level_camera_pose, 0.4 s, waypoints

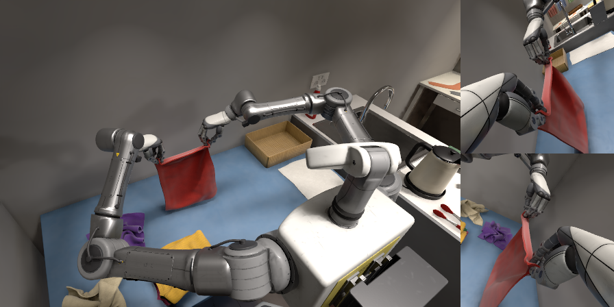R -49 723 897, -19 98 -3, -97 -19 -13, 1, tips 18 48 132, 26 65 136, 7 65 136, -12 58 131. L -242 725 778, 10 98 15, -55 19 -81, 0, tips 18 -45 133, 27 -59 136, 7 -58 135, -12 -52 132. Base. Camera 1081, 4 66 75, 100 -5 0
R488681474481598497403481487001t500500500i500500500m500500500r500500500 L440681444510598515445519419000t500500500i500500500m500500500r500500500 B500500500

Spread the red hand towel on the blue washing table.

R497668489477597498403477492000t501517492i497483494m500491496 L449669459512597520450523417000t502478490i495516493m499508496
